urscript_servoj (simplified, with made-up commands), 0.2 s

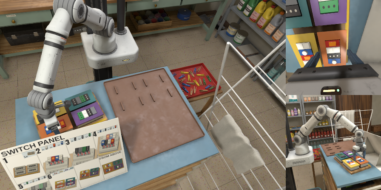R joints 36 43 86 -2 51 -135, 556 -363 921, -1 -3 -100, 98 19 -2, 91. Torso joints 505. Base. Camera 1052 -190 1779, -51 28 -81, 35 93 10
servoj([0.6209, 0.7431, 1.4946, -0.0388, 0.8953, -2.3542])
rq_move(44)
set_torso([0.505])
set_base([0.000, 0.000, 0.0000])

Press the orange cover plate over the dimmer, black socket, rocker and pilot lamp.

servoj([0.6334, 0.7402, 1.4819, 0.0010, 0.9151, -2.3913])
rq_move(111)
set_base([0.000, 0.000, -0.0001])
